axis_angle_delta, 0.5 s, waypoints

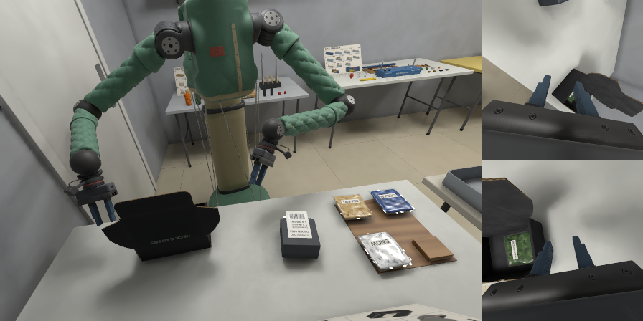R 639 -600 145, 50 5 -86, -9 -99 -11, 36. L 664 -55 164, 43 -53 -73, 42 -60 68, 43. Base. Camera 1259 -243 709, -79 19 -58, 28 96 -8

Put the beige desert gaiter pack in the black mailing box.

right position: 0.0 0.0 0.0; rotation: -0.46 0.74 -0.48 0.1
left position: -0.8 20.0 -1.3; rotation: -0.13 -0.08 0.99 19.8; gripper: 4.0
base: 0.0 0.0 0.0
